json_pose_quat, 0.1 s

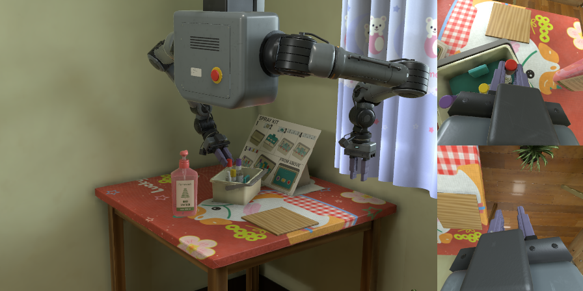R 440 -180 212, 0 0 -100, 15 -99 0, 29. L 338 381 162, -6 -80 -60, -100 9 -3, 21. Base. Camera -1212 -1383 815, 63 74 -24, 76 -65 0
{"right": {"position": [0.440, -0.180, 0.212], "rotation": [0.001, 0.997, 0.076, 0.002], "gripper": 0.029}, "left": {"position": [0.338, 0.381, 0.162], "rotation": [0.324, 0.597, -0.665, 0.311], "gripper": 0.021}, "base": [0.000, 0.000, 0.000]}

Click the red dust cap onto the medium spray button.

{"left": {"position": [0.338, 0.385, 0.158], "rotation": [0.331, 0.601, -0.659, 0.307], "gripper": 0.000}}
